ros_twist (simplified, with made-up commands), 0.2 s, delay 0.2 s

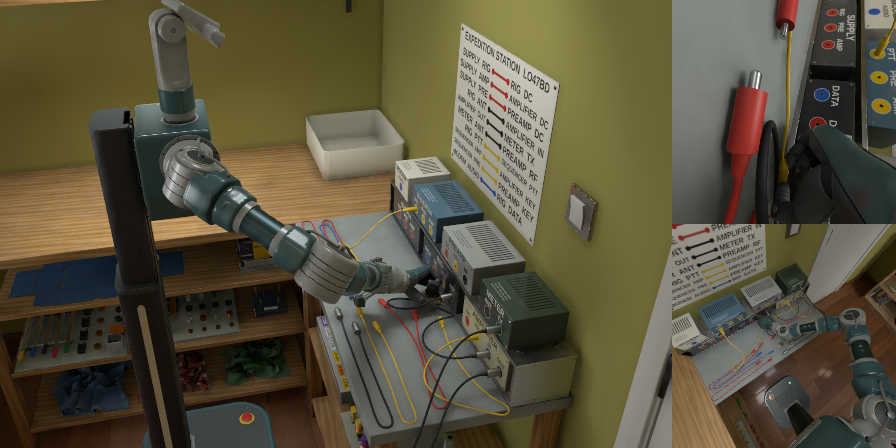R 624 -162 5, 70 -36 -62, 47 88 3, 6, tips 15 30 107, 18 60 108, 6 44 74, -10 40 66, -22 39 60. Base. Camera 73 -1411 1031, 19 84 -51, 97 -23 -1

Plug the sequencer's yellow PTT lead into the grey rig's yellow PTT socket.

twist: {linear: {x: 0.000, y: 0.000, z: 0.000}, angular: {x: 0.00, y: 0.00, z: 0.00}}
gripper: {position: 0.005}
thumb: {thumb_x: 0.000, thumb_y: 0.000, thumb_z: 0.000}
index: {index_x: 0.006, index_y: -0.013, index_z: 0.001}
middle: {middle_x: 0.000, middle_y: 0.000, middle_z: 0.000}
ring: {ring_x: 0.000, ring_y: 0.000, ring_z: 0.000}
little: {little_x: 0.000, little_y: 0.000, little_z: 0.000}
cmd_vel: {linear: {x: 0.000, y: 0.000}, angular: {z: 0.00}}
